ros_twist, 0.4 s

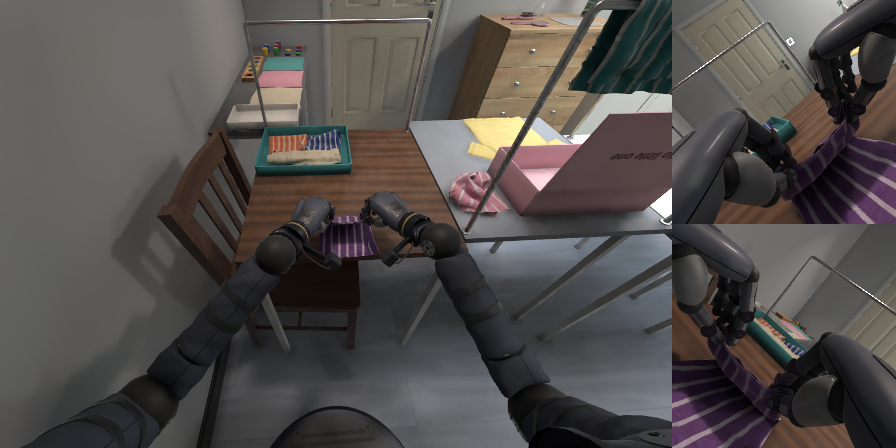R 588 -117 855, 51 28 -81, 71 40 58, 0, tips 16 40 125, 22 52 126, 4 49 126, -13 47 121, -28 49 110. L 585 -17 856, 52 -26 -81, -73 36 -58, 0, tips 15 -42 123, 21 -56 125, 4 -53 125, -13 -49 122, -28 -51 109. Base. Head -4 48. Camera 129 -5 1347, 67 -5 -74, -7 -100 0

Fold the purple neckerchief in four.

right_twist: {linear: {x: -0.053, y: -0.002, z: -0.040}, angular: {x: 0.08, y: -0.16, z: 0.03}}
right_gripper: {position: 0.000}
right_thumb: {thumb_x: 0.000, thumb_y: 0.000, thumb_z: 0.000}
right_index: {index_x: 0.000, index_y: 0.000, index_z: 0.000}
right_middle: {middle_x: 0.000, middle_y: 0.000, middle_z: 0.000}
right_ring: {ring_x: 0.000, ring_y: 0.000, ring_z: 0.000}
right_little: {little_x: 0.000, little_y: 0.000, little_z: 0.000}
left_twist: {linear: {x: -0.056, y: 0.001, z: -0.037}, angular: {x: -0.07, y: -0.17, z: 0.04}}
left_gripper: {position: 0.000}
left_thumb: {thumb_x: 0.000, thumb_y: 0.000, thumb_z: 0.000}
left_index: {index_x: 0.000, index_y: 0.000, index_z: 0.000}
left_middle: {middle_x: 0.000, middle_y: 0.000, middle_z: 0.000}
left_ring: {ring_x: 0.000, ring_y: 0.000, ring_z: 0.000}
left_little: {little_x: 0.000, little_y: 0.000, little_z: 0.000}
cmd_vel: {linear: {x: 0.000, y: 0.000}, angular: {z: 0.000}}
head: {pan: 0.00, tilt: 0.00}
